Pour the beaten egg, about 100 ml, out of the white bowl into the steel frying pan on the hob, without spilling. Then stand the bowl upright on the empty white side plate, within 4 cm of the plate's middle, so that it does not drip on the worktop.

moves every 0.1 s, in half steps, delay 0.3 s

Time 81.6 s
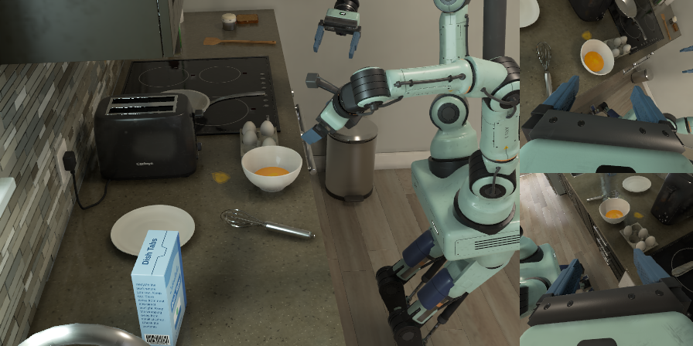C532 R550669687471560426405492531094e633631695 L532664569465567566557460572094e624635552

hold
R498494500 L500492500
R498478500e500480502 L498476500e498478500
R496458499e498460502 L496458501e498456500
R496444501500500502500e500442500 L496444499500500502500e500436498
R494448501e498438498 L494448499e502432498
R498460500500500500500e500446498 L498460498500500500500e504440499
R506478499e502466500 L504480499e504460499
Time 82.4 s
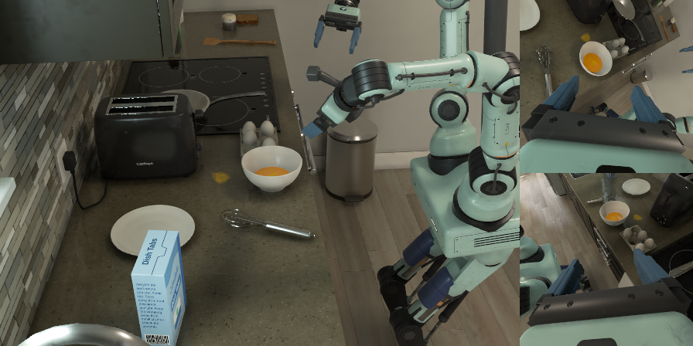C532 R550663687470560426405491531094e633626695 L532658569464567566557460572094e623629552

R506494499500500498500 L506496501500500498500
L506502501
R504498501
hold
hold
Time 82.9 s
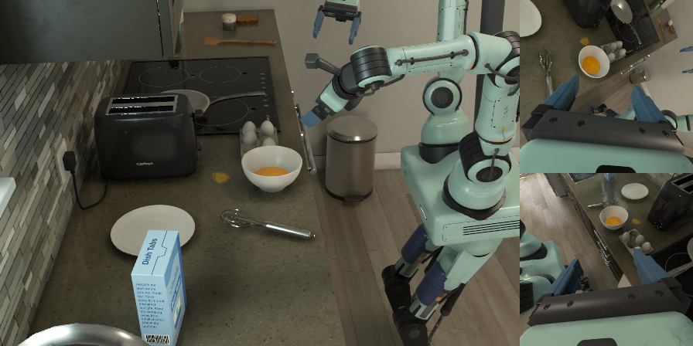C532 R550659687471560426405492531094e633619695 L532654569465567566557460572094e624621552

hold
R497506490
R497512478
R490524455502500502500
R483536436
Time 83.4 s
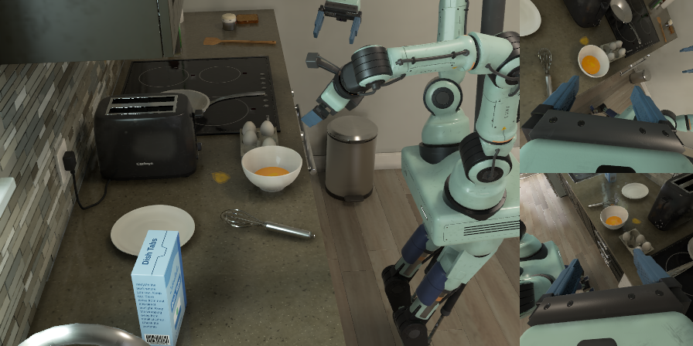C532 R550659687471560426405492531094e633619695 L532654569465567566557460572094e624621552

R479548414
R475556402502500502500
R474558394
R472560393502500502492
R472562391502502502500
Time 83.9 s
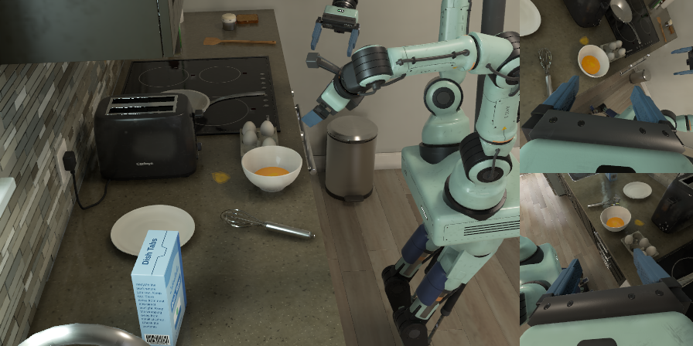C532 R547666673470561426405491531094e635619694 L532654569465567566557460572094e624621552

R472562391504502503481
R474562391
R474562391503500504488
R472562391502500502500
R470564391502500502490
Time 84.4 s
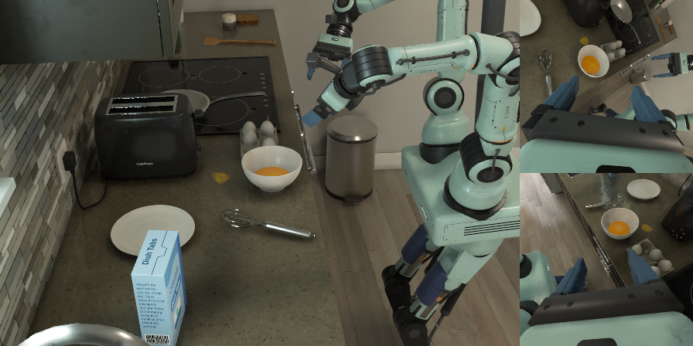C532 R541679650469562428406489531075e630619694 L532654569465567566557460572094e624621552

R470564393502500502500
R470566393503500504497
R468566397503502504500
R469566401503502504500
R471562415
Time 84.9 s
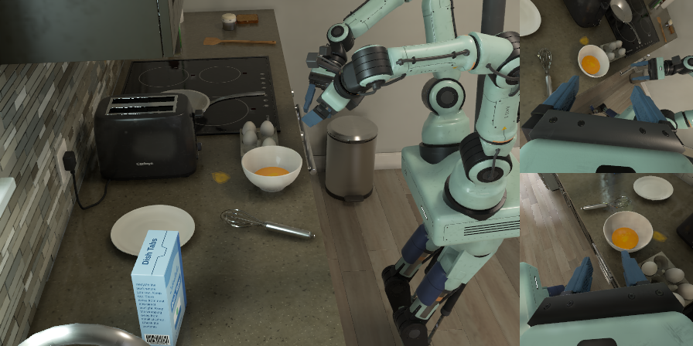C532 R534693627469563429406487530050e614621694 L532654569465567566557460572094e624621552

R473552431502500502500
R479540450
R484526468
R492514483
hold
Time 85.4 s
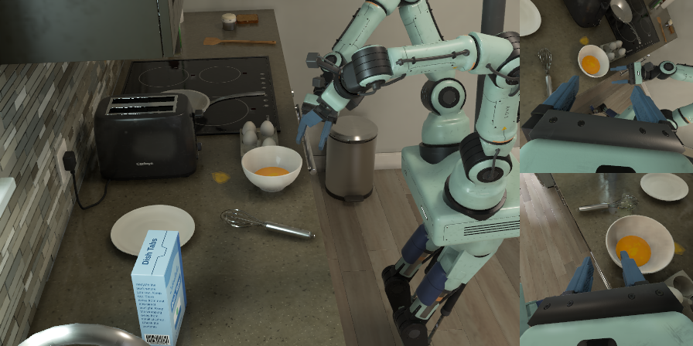C532 R528705610467564430406485530050e596625690 L532654569465567566557460572094e624621552

hold
hold
R495506493
R492514485
R484524472500502500500
R481532464
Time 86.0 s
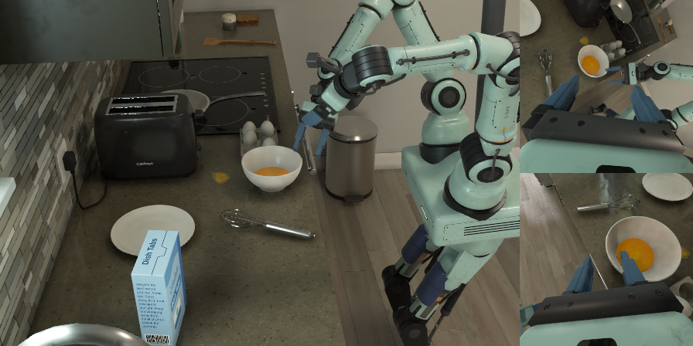C532 R527707608467563430406485530050e593627689 L532654569465567566557460572094e624621552

R478536458
R478538458
R479532462
R484528468
R489520477
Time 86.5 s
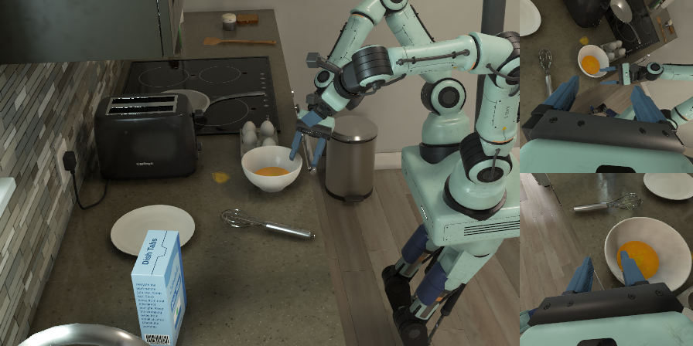C532 R524713601467564430406485531050e583632687 L532654569465567566557460572094e624621552

R494514485
hold
hold
hold
R500500500500500502460
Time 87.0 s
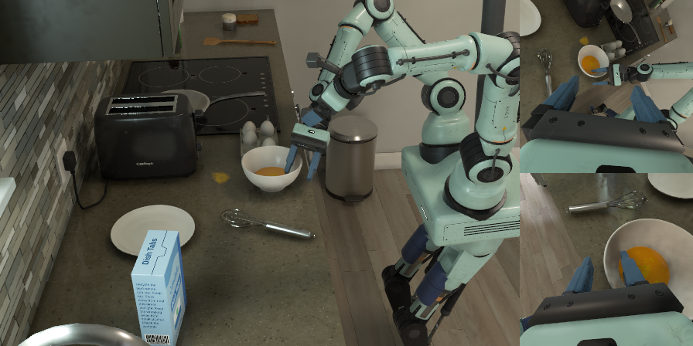C532 R521718596467564430406485531050e576637686 L532654569465567566557460572094e624621552

R500500500500500502460
R500500500500500500467
hold
hold
R500492500
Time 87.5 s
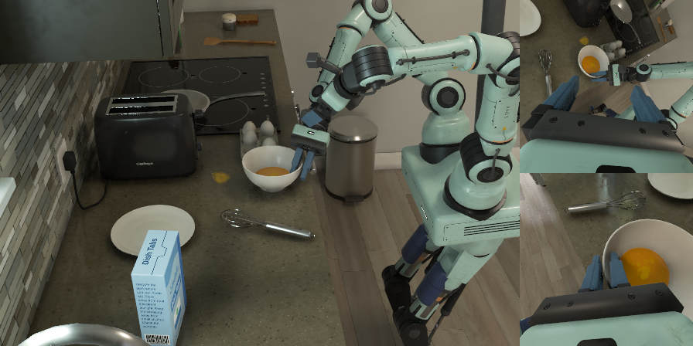C532 R521718596466563430406484531014e576637687 L532654569465567566557460572094e624621552

R500482500
R500464500
R498440498
R498424500
R500416502
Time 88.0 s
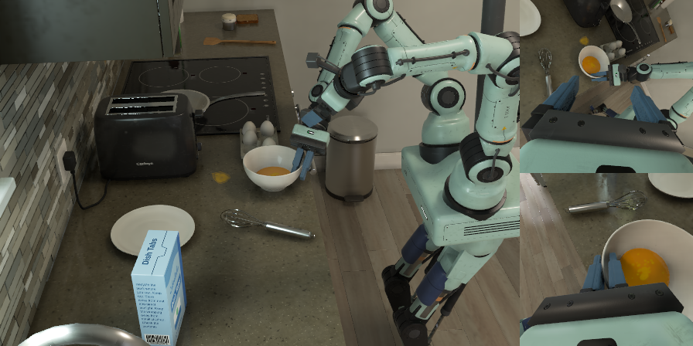C532 R521717596467564430406486531014e579634684 L532654569465567566557460572094e624621552

R500428502
R500446502
hold
R498484500
hold
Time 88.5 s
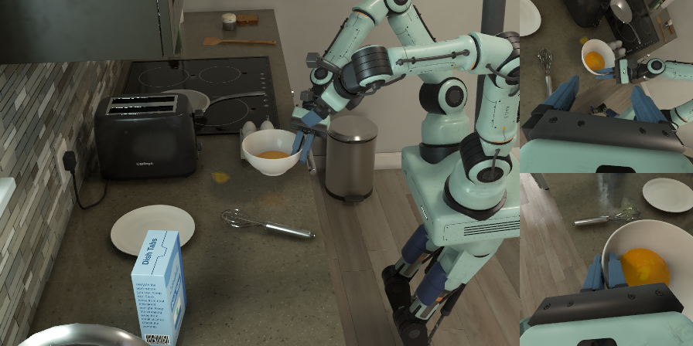C532 R521703596467564430406486531014e590626678 L532653569465567566557460572094e624621552

hold
R500498502501500504500
hold
hold
R500498500503500504500
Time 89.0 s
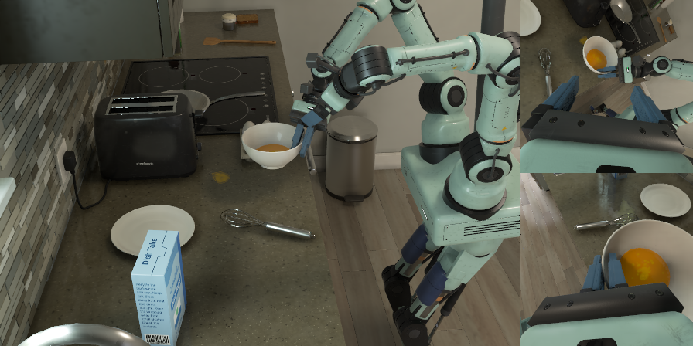C532 R521700596467564430406486531014e590625678 L532654569465567566557460572094e624621552

hold
hold
hold
R495488505500504502500
R489476511500506502500
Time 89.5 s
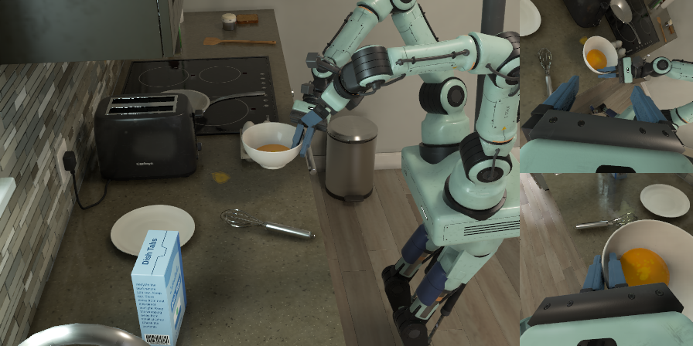C532 R521700596466564431406484531014e591625678 L532654569465567566557460572094e624621552

R484456530498512502500
R481442553498518502500
R487442584496526503500
R496452609496530501500
R509470628498534500500
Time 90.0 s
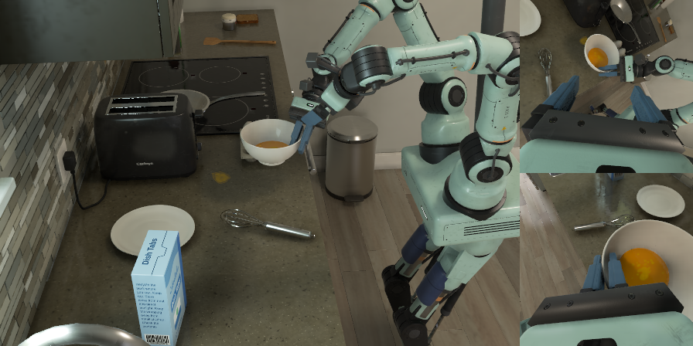C532 R519696598464563432408485535014e594623679 L532654569465567566557460572094e624621552

R516482635500534502500
R514492637500534502500
R506498640500534502500
R490502640500534502500
R476504638502534502500
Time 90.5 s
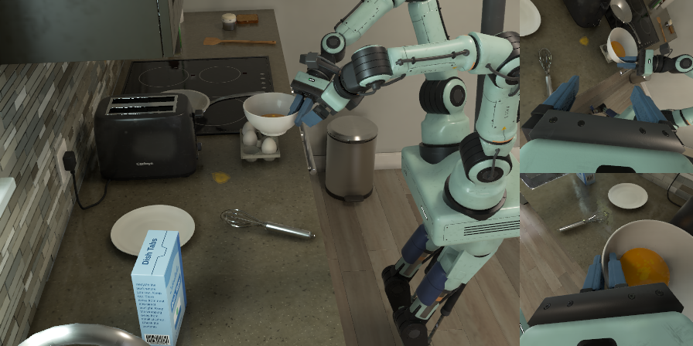C532 R520689622449562441418486556014e611621692 L532654569465567566557460572094e624621552

R455506631502532502500
R435508623502532502500
R413506608498530500500
R397506592496530501500
R384504570490530499500
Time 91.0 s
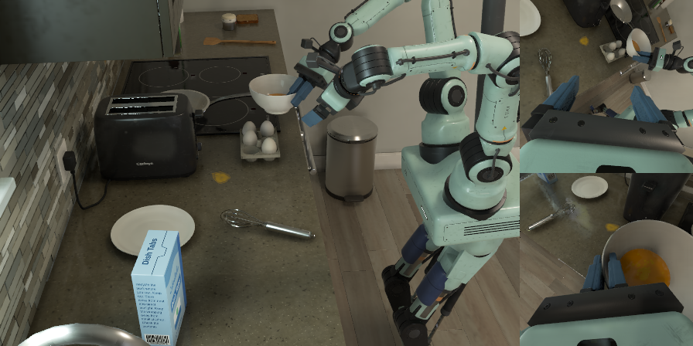C532 R516689651436562455434487574014e618621698 L532653569465567566557460572094e624621552

R374502553486530500500
R369500535482528500500
R364496524478528501500
R365494514474528503500
R363490504472528504500
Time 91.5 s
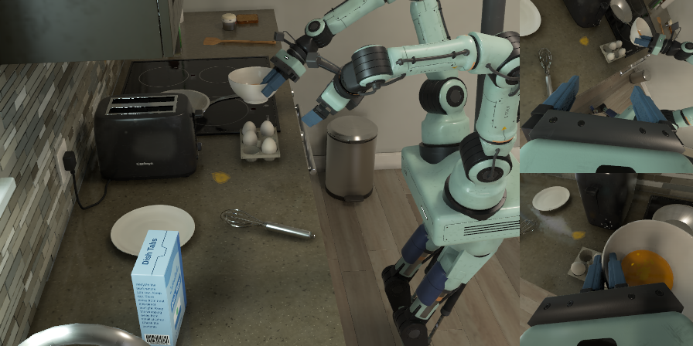C532 R493690668429560464451494587014e600624691 L532654569465567566557460572094e624621552

R369488499471528506500
R374486494471526506500
R384486493471524506500
R392486492471522508500
R402486493471520508500
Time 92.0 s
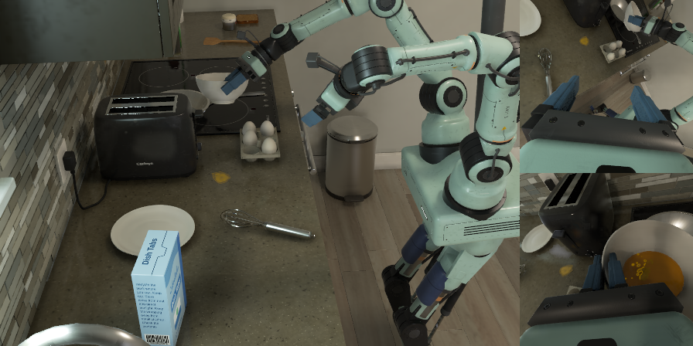C532 R465690670421553468469512594014e579634683 L532654569465567566557460572094e624621552

R410486494473518508500
R419486495475518507500
R425488496477516509500
R431488497479516509500
R439486500479512509500
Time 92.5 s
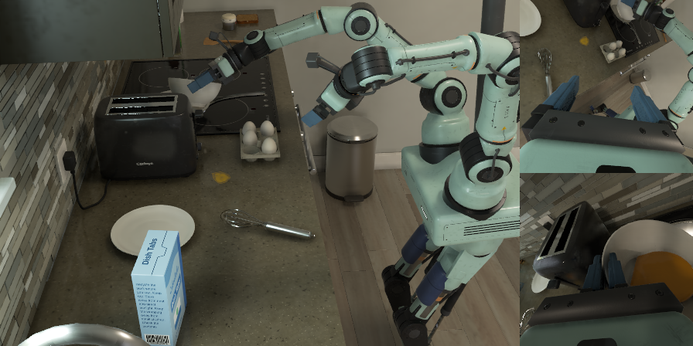C532 R443687669415542469482532593014e564648678 L532654569465567566557460572094e624621552

R461478507475510509500
R484468514473506512500
R501462520471502512500
R509462523473500512500
R511470523475500509500
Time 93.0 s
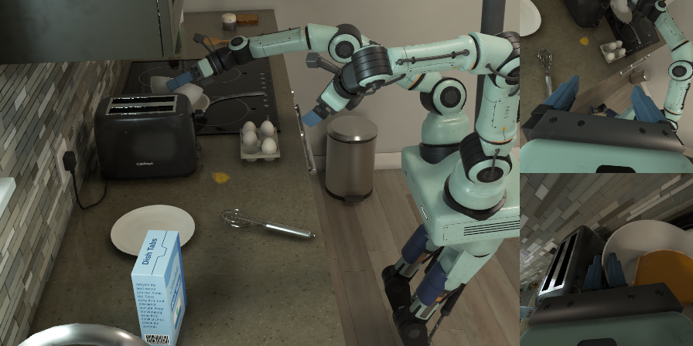C532 R430685669410532470488547588014e557660678 L532654569465567566557460572094e624621552

R509474521477500509500
R509476521479500509500
R509476521481500509500
R509476523481500509500
R511476523481500509500
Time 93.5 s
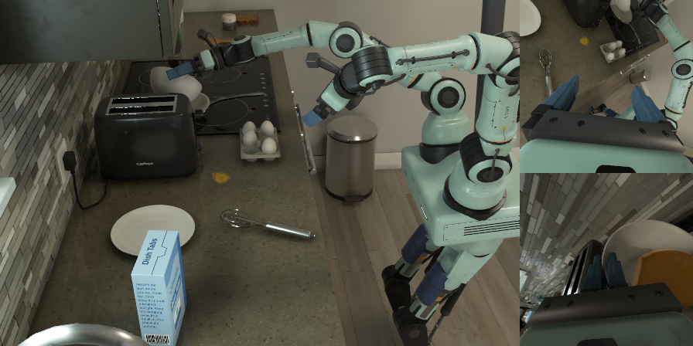C532 R431679674408519466484562577014e559658685 L532654569465567566557460572094e624621552

R511480523479500509500
R510480527479500509500
R510480527479500509500
R510480527481500509500
R511482525479500509500
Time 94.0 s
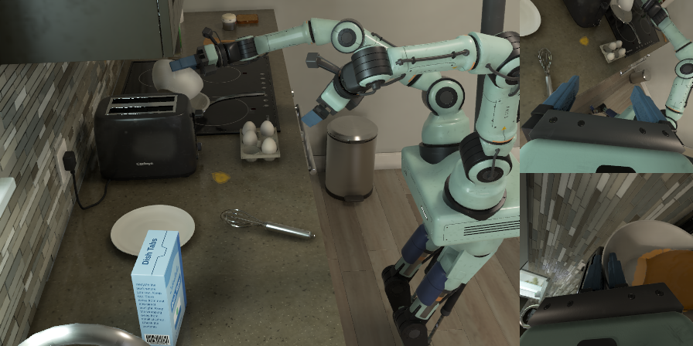C532 R433675679407509464481572567014e561657691 L532654569465567566557460572094e624621552

R511482525479500509500
R512482529477500509500
R512482531477500511500
R513480535475500511500
R515482534473500512500
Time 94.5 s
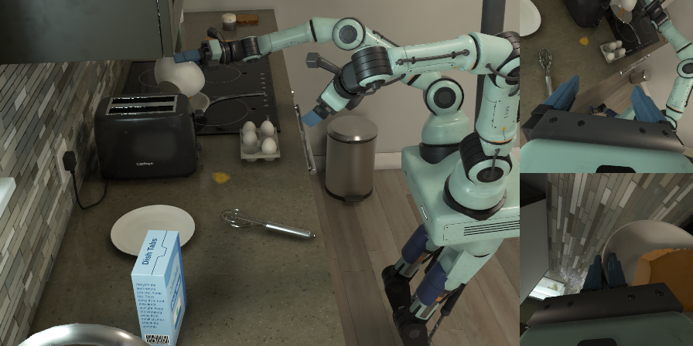C532 R435671684407497463476580555014e563658695 L532654569465567566557460572094e624621552

R515484538469500512500
R515484540469500512500e502510516
R515488540468500514500
R516490542470500514500
R515492540469500512500
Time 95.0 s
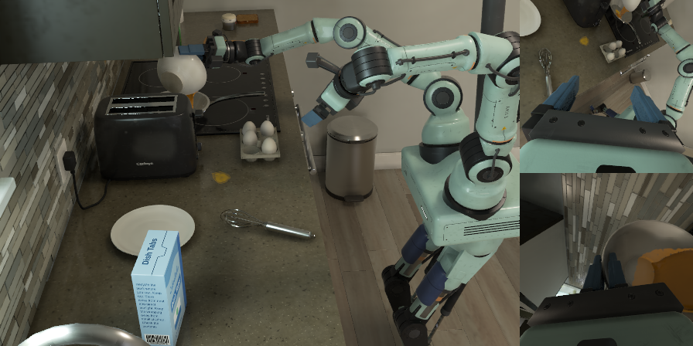C532 R438668692408483465470587538014e564659700 L532654569465567566557460572094e624621552

R515494540469500512500
R513496535473500510500
R512496529477500509500
R509496523483500508500
R509498519485500508500
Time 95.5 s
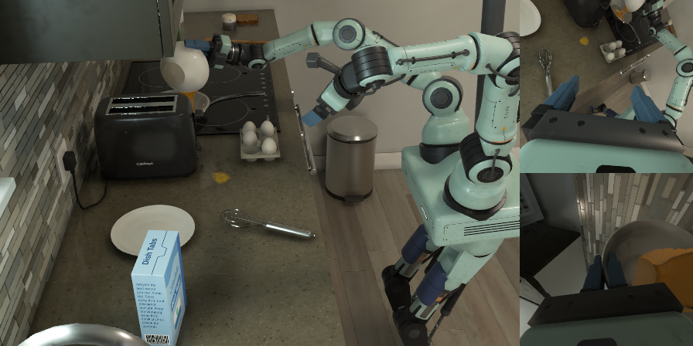C532 R441666700410468471462591518014e564662704 L532654569465567566557460572094e624621552

R506500515487500506500
R506500513489500506500
R503498510490500503500
R503498508
R503498504496500503500
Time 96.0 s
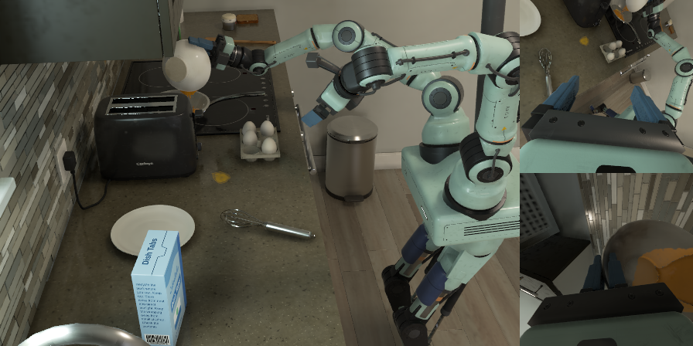C532 R443666705411461475458590507014e564664706 L532654569465567566557460572094e624621552

hold
hold
hold
R500496498
hold
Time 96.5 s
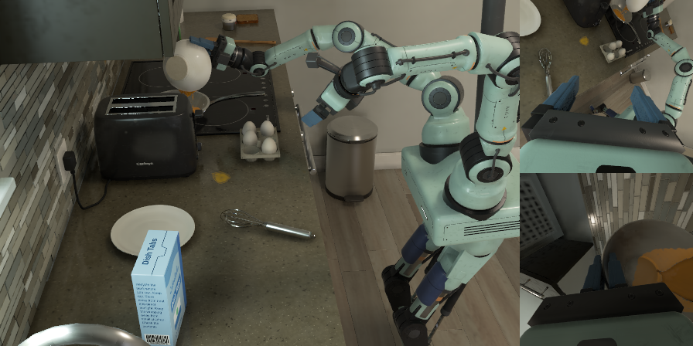C532 R444667706412459477457590504014e564665706 L532654569465567566557460572094e624621552

hold
hold
hold
hold
R502496500
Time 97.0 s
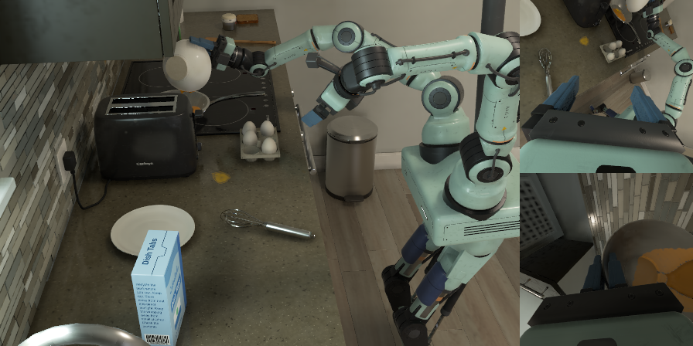C532 R444667706412459476457590504013e564665706 L532654569465567566557460572094e624621552

hold
hold
hold
hold
hold
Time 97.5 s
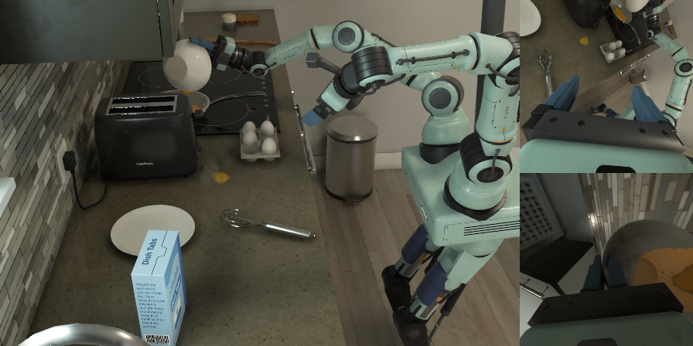C532 R444666706412459476457590504013e565665706 L532654569465567566557460572094e624621552

hold
hold
hold
hold
hold
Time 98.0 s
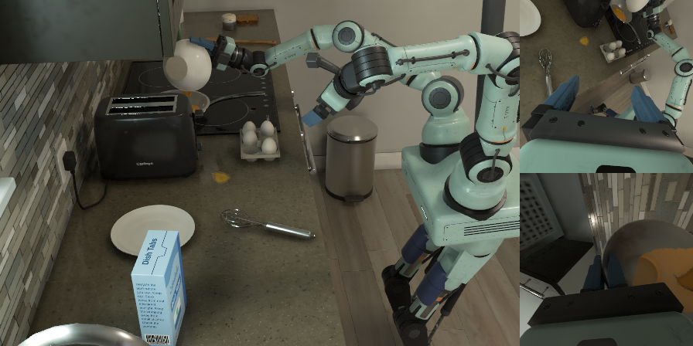C532 R444666706412459476457590504013e565665706 L532654569465567566557460572094e624621552

hold
hold
hold
hold
hold
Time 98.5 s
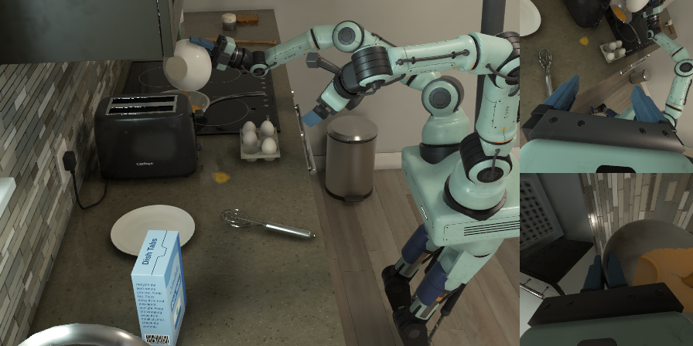C532 R444666706412459476457590504013e565665706 L532654569465567566557460572094e624621552

hold
hold
hold
hold
hold
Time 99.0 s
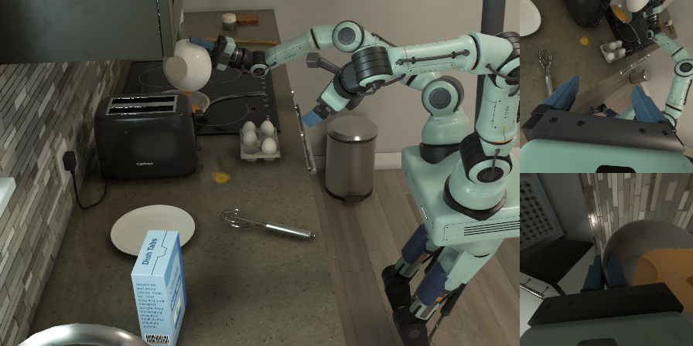C532 R444666706412459476457590504013e565665706 L532654569465567566557460572094e624621552

hold
hold
hold
hold
hold
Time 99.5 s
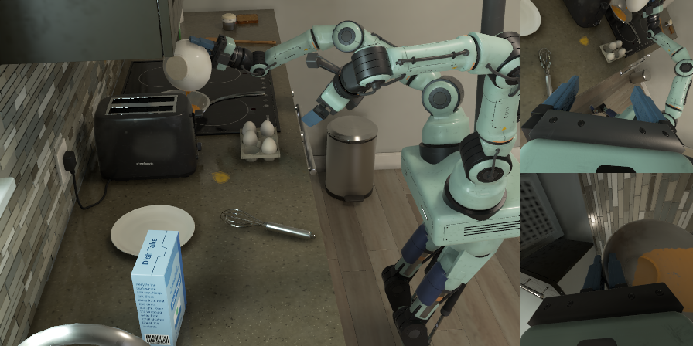C532 R444666706412459476457590504013e565665706 L532654569465567566557460572094e624621552

hold
hold
hold
hold
hold
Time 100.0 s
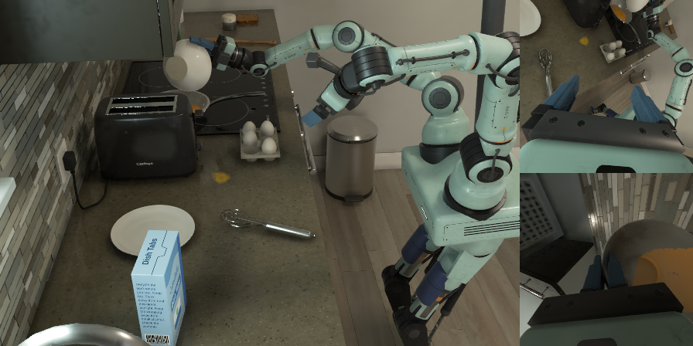C532 R444666706412459476457590504013e565665706 L532654569465567566557460572094e624621552

hold
hold
hold
hold
hold
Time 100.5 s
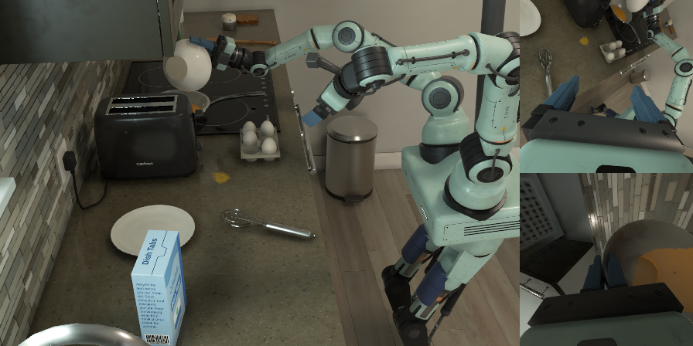C532 R444666706412459476457590504013e565665706 L532654569465567566557460572094e624621552

hold
hold
hold
hold
hold
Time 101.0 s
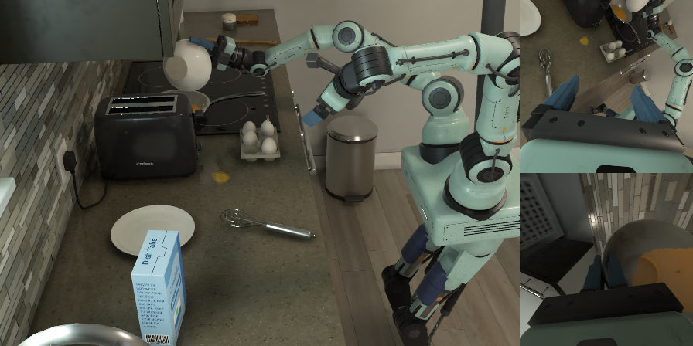C532 R444666706412459476457590504013e565665706 L532654569465567566557460572094e624621552

hold
hold
hold
hold
R497496494504500499500
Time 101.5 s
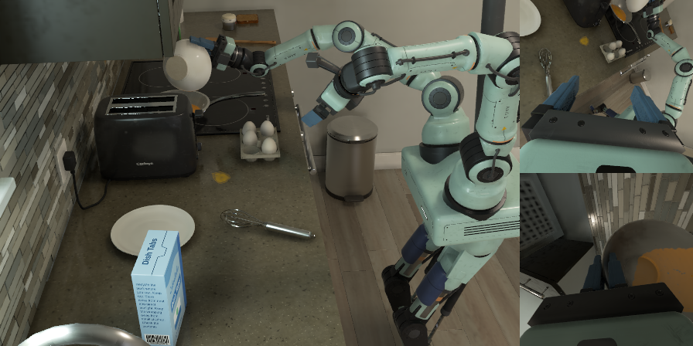C532 R444666706412459476457590504013e565665706 L532654569465567566557460572094e624621552

R494496485510500497500
R488496469521500493500
R484498456531500490500
R481500446539500487500
R478504442541500487500
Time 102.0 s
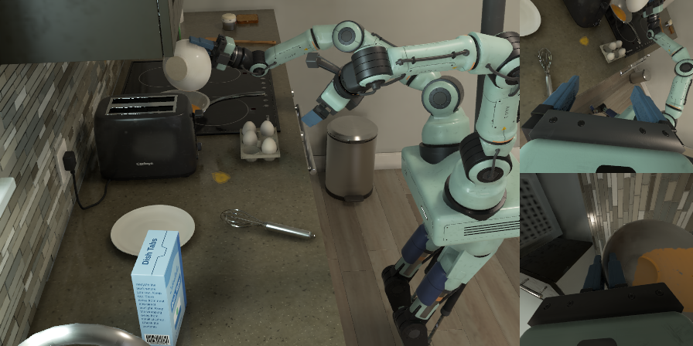C532 R443666705411461475458591507013e565664705 L532654569465567566557460572094e624621552

R478508440543500486500
R478514440544500484500
R478516440544498484500
R480520442544498484500
R481524444544500484500
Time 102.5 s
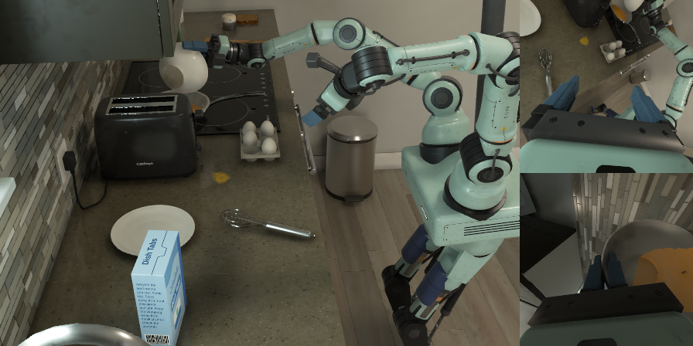C532 R439668693408479466468589533013e564660699 L532654569465567566557460572094e624621552

R481528446544500484500
R481530446545500486500
R481534448545500486500
R481536450545500486500
R484536456544500484500
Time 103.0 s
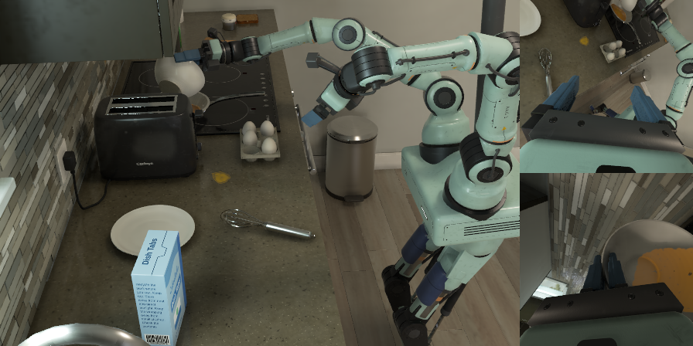C532 R434673681407503463478577561013e562658692 L532654569465567566557460572094e624621552

R497536462540498485500
R514530472537496487500
R540524483533492490500
R561518490533486492500
R580514494533482492500
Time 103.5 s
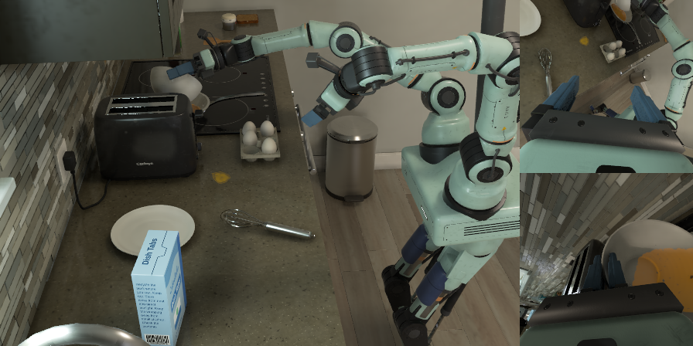C532 R431681672409525467485556581013e559657682 L532654569465567566557460572094e624621552

R592514494535480491500
R602516497537478491500e566424508
R613518497539476493500
R621518500539474493500
R629518501540472495500
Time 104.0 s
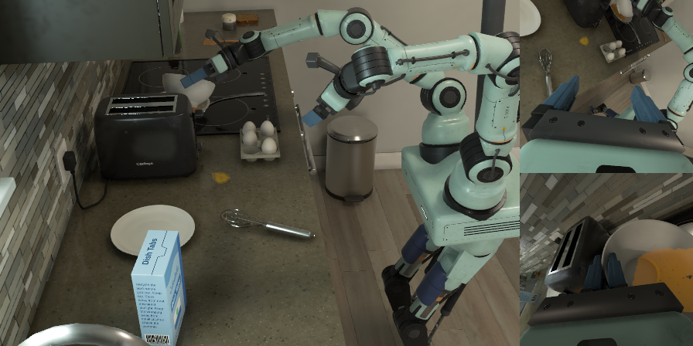C532 R445685669415539466480536591013e570643683 L532654569465567566557460572094e624621552

R634518505540470497500
R638518506538470499500
R640514504536470499500
R641512500532470500500
R640510494531470502500
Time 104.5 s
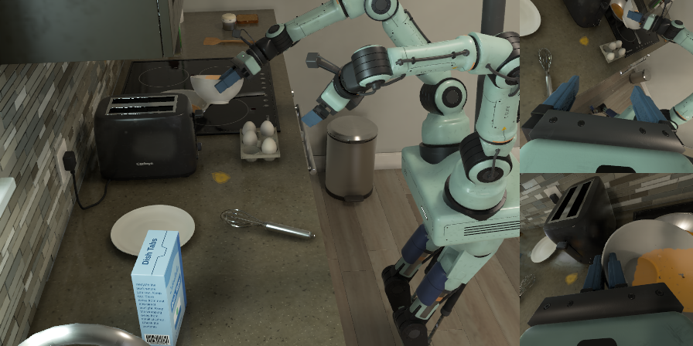C532 R471689670423553464464511593013e588629688 L532654569465567566557460572094e624621552

R640508488527468503500
R638504478521468503500
R637498468517468504500
R631496451510466503500
R622492432506466501500
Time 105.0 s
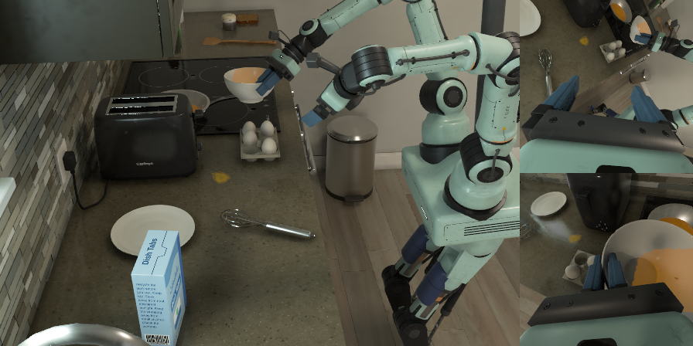C532 R501691669431560460445492583013e611622696 L532654569465567566557460572094e624621552

R603492408502464502500
R582490388502464502500
R552492372502462502500
R524492364502462500500 L498502498
R498494361502460500500 L490506499500500502500
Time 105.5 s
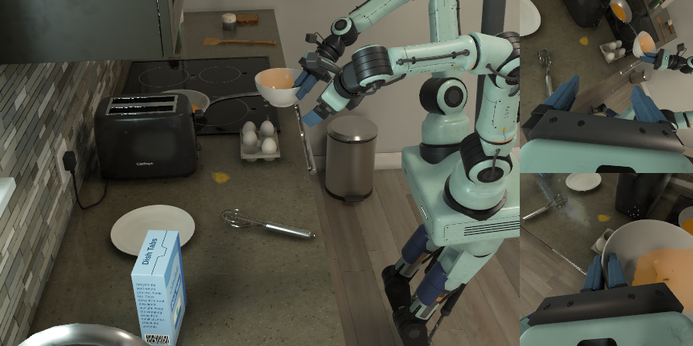C532 R526690656441562448427487567013e627622701 L532653569465567566557460572094e624621552

R480494363500460502500 L477512497499498504500
R464496367500460502500 L455524496497496508500
R455498373500462502500 L432534493496494515495
R445498376500462502500 L412546493494494519500
R440498379500462502500 L398554493495492521480
